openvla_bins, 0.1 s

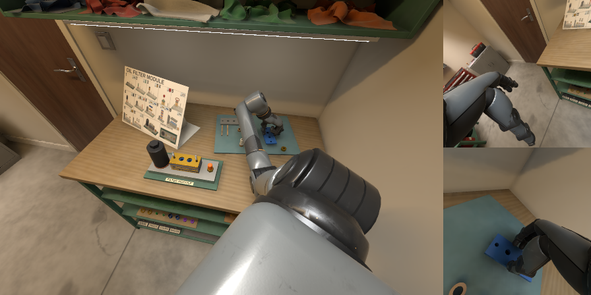R 244 -77 848, -1 67 75, 100 -4 4, 36, tips 16 20 124, 26 70 125, 6 74 124, -13 42 57. L -548 211 306, 0 67 74, 74 50 -45, 96, tips 17 13 122, 29 -106 123, 6 -107 125, -18 -107 121. Base. Head -48 48. Camera 623, 0 -67 -74

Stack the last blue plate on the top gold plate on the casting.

124 123 128 128 121 120 56 128 128 128 128 128 128 128 128 128 128 128 128 128 128 128 128 128 128 255 128 128 128 128 128 128 128 128 128 128 128 128 128 128 128 128 128
